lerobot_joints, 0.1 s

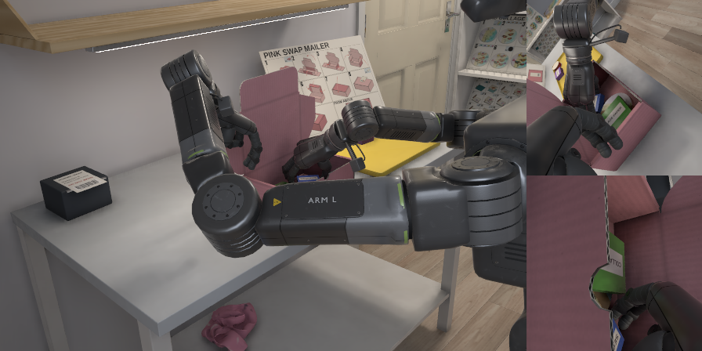R joints 76 28 -68 102 33 -75 9, 607 -76 21, 40 -35 -85, 66 75 1, 62, tips 15 9 124, 23 86 126, 6 85 126, -10 41 64, -22 39 58. L joints 90 37 -49 76 100 -99 -60, 563 195 156, 14 3 -99, 15 99 5, 50, tips 15 -14 124, 24 -80 125, 7 -79 125, -10 -40 67, -22 -39 60. Torso joints 172. Base. Camera -177 835 549, 66 -64 -39, -71 -70 -5
{"right_j1.pos": 76.5, "right_j2.pos": 27.9, "right_j3.pos": -67.7, "right_j4.pos": 102.1, "right_j5.pos": 32.5, "right_j6.pos": -75.1, "right_j7.pos": 8.5, "right_grip.pos": 64, "right_thumb_x.pos": 15.0, "right_thumb_y.pos": 8.8, "right_thumb_z.pos": 124.2, "right_index_x.pos": 23.3, "right_index_y.pos": 86.3, "right_index_z.pos": 125.6, "right_middle_x.pos": 6.3, "right_middle_y.pos": 85.0, "right_middle_z.pos": 125.5, "right_ring_x.pos": -9.9, "right_ring_y.pos": 41.2, "right_ring_z.pos": 64.0, "right_little_x.pos": -21.6, "right_little_y.pos": 39.4, "right_little_z.pos": 58.2, "left_j1.pos": 90.0, "left_j2.pos": 37.1, "left_j3.pos": -48.6, "left_j4.pos": 76.3, "left_j5.pos": 100.3, "left_j6.pos": -99.1, "left_j7.pos": -60.3, "left_grip.pos": 52, "left_thumb_x.pos": 14.8, "left_thumb_y.pos": -14.3, "left_thumb_z.pos": 124.5, "left_index_x.pos": 24.2, "left_index_y.pos": -79.5, "left_index_z.pos": 125.3, "left_middle_x.pos": 6.5, "left_middle_y.pos": -79.3, "left_middle_z.pos": 125.0, "left_ring_x.pos": -10.1, "left_ring_y.pos": -40.3, "left_ring_z.pos": 66.6, "left_little_x.pos": -21.7, "left_little_y.pos": -38.8, "left_little_z.pos": 59.5, "t1.pos": 171.8, "forward.pos": 0.0, "left.pos": 0.0, "turn_left.pos": 0.0}

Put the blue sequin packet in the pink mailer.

{"right_j1.pos": 76.8, "right_j2.pos": 27.7, "right_j3.pos": -67.8, "right_j4.pos": 101.8, "right_j5.pos": 33.2, "right_j6.pos": -75.7, "right_j7.pos": 8.2, "right_grip.pos": 67, "right_thumb_x.pos": 15.1, "right_thumb_y.pos": 9.0, "right_thumb_z.pos": 124.2, "right_index_x.pos": 25.6, "right_index_y.pos": 91.3, "right_index_z.pos": 125.5, "right_middle_x.pos": 6.3, "right_middle_y.pos": 85.2, "right_middle_z.pos": 125.6, "right_ring_x.pos": -9.9, "right_ring_y.pos": 41.1, "right_ring_z.pos": 65.7, "right_little_x.pos": -21.1, "right_little_y.pos": 39.1, "right_little_z.pos": 59.2, "left_j1.pos": 90.1, "left_j2.pos": 37.0, "left_j3.pos": -48.6, "left_j4.pos": 76.3, "left_j5.pos": 100.3, "left_j6.pos": -99.1, "left_j7.pos": -60.3, "left_grip.pos": 52, "left_thumb_x.pos": 14.9, "left_thumb_y.pos": -14.7, "left_thumb_z.pos": 124.5, "left_index_x.pos": 24.2, "left_index_y.pos": -79.6, "left_index_z.pos": 125.3, "left_middle_x.pos": 6.5, "left_middle_y.pos": -79.4, "left_middle_z.pos": 124.9, "left_ring_x.pos": -9.9, "left_ring_y.pos": -40.4, "left_ring_z.pos": 67.0, "left_little_x.pos": -21.5, "left_little_y.pos": -38.8, "left_little_z.pos": 59.5, "t1.pos": 171.5, "forward.pos": 0.1, "left.pos": 0.0, "turn_left.pos": 0.0}
